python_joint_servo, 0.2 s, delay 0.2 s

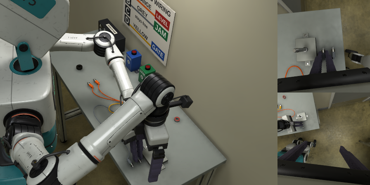R joints 156 56 -125 85 -57 115 -154, 384 -385 1273, 0 0 -100, 0 -100 0, 128. L joints 87 -1 -105 80 -94 60 -165, 447 -131 877, 10 -24 -97, -92 -38 0, 14. Torso joints 400. Base. Camera 181 -892 2062, 21 67 -71, 97 -22 8
right.servo_j([2.731, 0.969, -2.186, 1.491, -1.001, 2.010, -2.688])
right.gripper.move(0.128)
left.servo_j([1.521, -0.022, -1.827, 1.392, -1.643, 1.055, -2.874])
left.gripper.move(0.014)
torso.move(0.400)
base.move(0.000, 0.000, 0.000)

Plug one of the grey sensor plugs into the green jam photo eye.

left.servo_j([1.582, -0.007, -1.778, 1.424, -1.595, 1.112, -2.872])
left.gripper.move(0.000)
